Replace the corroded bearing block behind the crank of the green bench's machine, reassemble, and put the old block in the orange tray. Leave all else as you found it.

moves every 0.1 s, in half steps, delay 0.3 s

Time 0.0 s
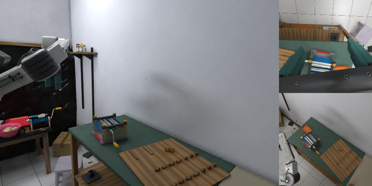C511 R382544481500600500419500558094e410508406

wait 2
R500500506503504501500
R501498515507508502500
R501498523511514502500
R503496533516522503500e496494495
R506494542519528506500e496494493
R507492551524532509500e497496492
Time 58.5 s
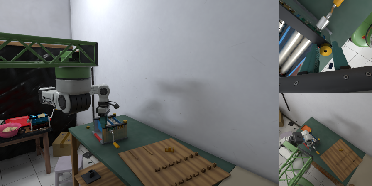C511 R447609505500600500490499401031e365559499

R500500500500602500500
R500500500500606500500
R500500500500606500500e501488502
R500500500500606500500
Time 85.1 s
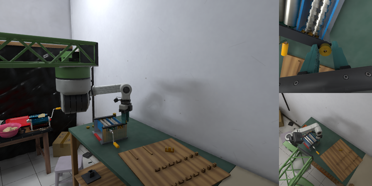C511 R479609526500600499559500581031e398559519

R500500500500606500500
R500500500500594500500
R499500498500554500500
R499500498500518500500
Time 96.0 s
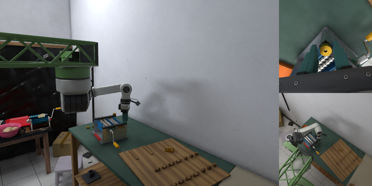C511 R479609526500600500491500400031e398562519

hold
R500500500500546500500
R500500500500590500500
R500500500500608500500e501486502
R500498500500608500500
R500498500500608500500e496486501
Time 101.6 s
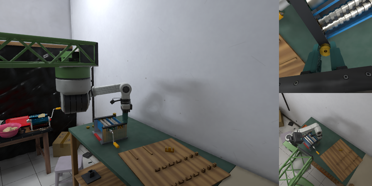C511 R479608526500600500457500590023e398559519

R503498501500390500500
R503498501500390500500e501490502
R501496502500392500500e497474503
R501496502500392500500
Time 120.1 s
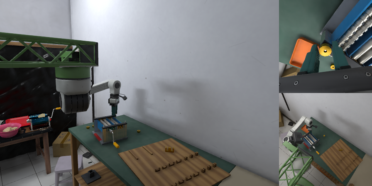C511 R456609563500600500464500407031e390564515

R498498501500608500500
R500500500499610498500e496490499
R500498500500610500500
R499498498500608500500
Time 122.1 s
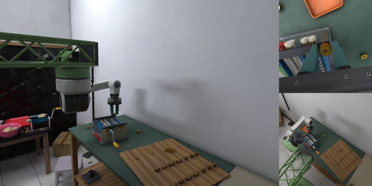C511 R456609563500600499595501531031e389559515

R500500500500602500500
R500498500500564500500
R499498498500524500500
hold
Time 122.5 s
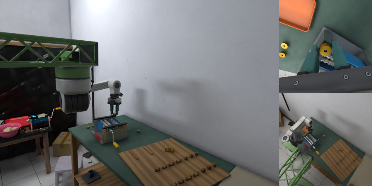C511 R456609563500600500589500455031e389558515

R500500500500500500469
hold
hold
hold
hold
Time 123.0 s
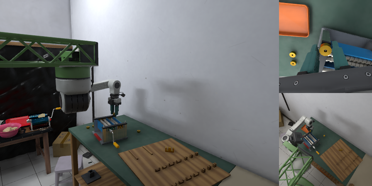C511 R456609563500600500584500446031e389558515

hold
R500498500500492500500
R500498500500456500500
R500498500500414500500
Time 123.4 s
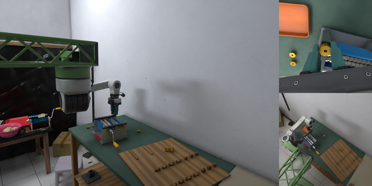C511 R456609563500600500584500446025e389558515

R500498500500394500500
R500498500500392500500e502510499
R500498500500392500500
R500498500500390500500e502508499
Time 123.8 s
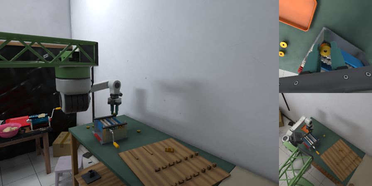C511 R456609563500600500600500495025e390561515

R500498500500390500500
R499498498500390500500
R499498498500390500500e502510499
R500498500500392500500e496486501
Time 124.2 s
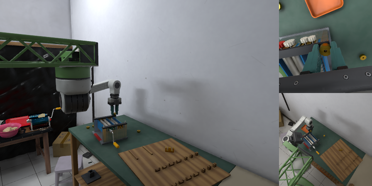C511 R456609563500600500573500568025e390563515

R500498500500392500500
R500498500500390500500e497498499
R500498500500390500500
R500498500500390500500
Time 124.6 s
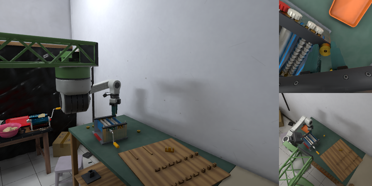C511 R456609563500600500502500600025e390563515

R500498500500390500500e496492499
R499498498500392500500e494484500
R500498500500392500500
R500498500499390498500e501514497
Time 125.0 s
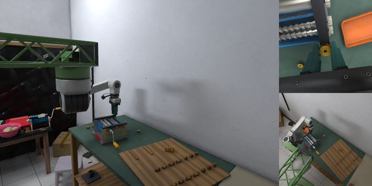C511 R456609563500600500429500570025e390564515

R500498500499390498500
R500498500500390500500e496492499
R500498500500390500500e496486501
R500498500500390500500
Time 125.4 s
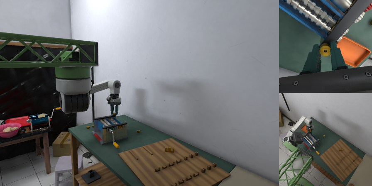C511 R456609563500600500400500498025e390565515

R500498500500390500500e502508499
R500498500500392500500e498494501
R500498500500392500500e496484501
R500498500500398500500
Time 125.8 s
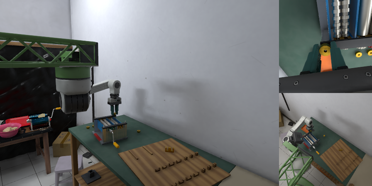C511 R456609563500600500433500426025e390564515

R500498500500434500500
hold
R500498500500496500500
hold
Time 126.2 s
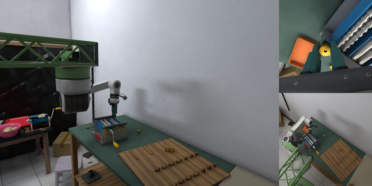C511 R456609563500600500493500400025e390564515

R500498500500500500510
R500498500500500500506
hold
hold
R499500498500508500500
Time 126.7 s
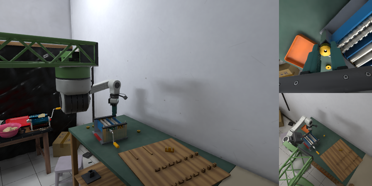C511 R456609563500600500495500400025e390564515

R499500498500544500500e496492499
R500500500500584500500
R500498500500606500500e496484501
R500500500500610500500
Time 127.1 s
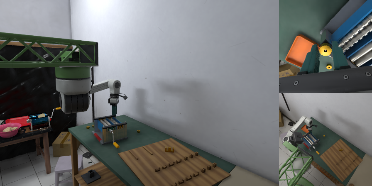C511 R456609563500600500482500402031e390563515

R500498500500610500500
R500500500500608500500e496488499
R499500498500608500500
R499498498500610500500
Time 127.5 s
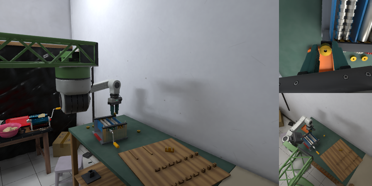C511 R456609563500600500417500444031e389561515

R502498499500610500500
R500500500500610500500
R500500500500610500500
R500500500500608500500
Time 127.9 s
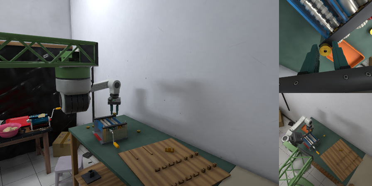C511 R456609563500600500402500520031e389559515

R500498500500608500500
R500498500500610500500
R500500500500610500500
R500500500500608500500
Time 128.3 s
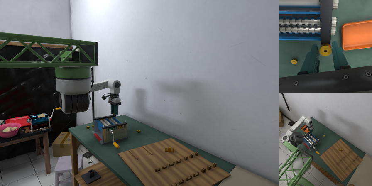C511 R456609563500600500447500585031e389559515

R499500498500608500500
R499498498502610499500
R498498501502610499500
R498498501500610500500
